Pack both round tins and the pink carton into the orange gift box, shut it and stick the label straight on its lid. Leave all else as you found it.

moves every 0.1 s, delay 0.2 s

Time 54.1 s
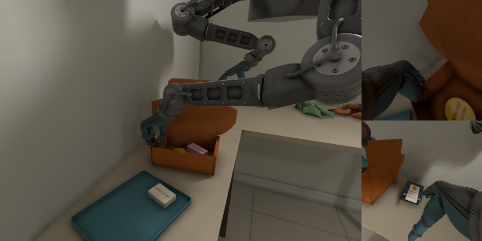C523 R556555456496599488406500535096t515488623i521606624m504606625r487607622e504483484 L477586404500600499587500451005t516465624i524443626m506445624r490458556e569513340

L504500518500520500500e479490497
L505500517500520500500t496488496i498510496
L507500518500520500500
L507499516500519499500
L507499514500517499500
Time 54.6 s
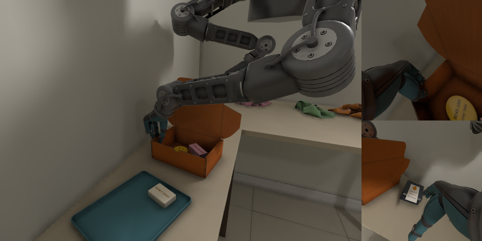C523 R556555456496599488406501535096t515488623i521606624m504606625r487607622e504483484 L479586413499600500566500425005t517464624i524442626m507445625r490457556e559509339

L505499510501513500500
L504500507500509500500
L503500504500505500500
hold
hold
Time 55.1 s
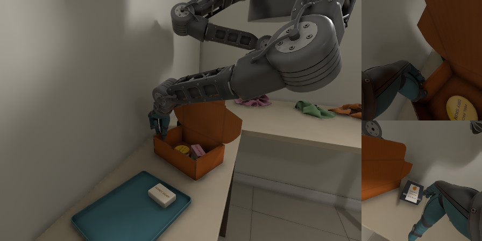C523 R556555456496599488406501535096t515488623i521606624m504606625r487607622e504483484 L482586419499600500544500410006t517465624i524443626m507446625r490457556e553507340

hold
Lt499493498i499504499m500501500
Lt501500500i500499500m500501500
Lt501502500i500497500m500499500
Lt501504500i500495500m500497499
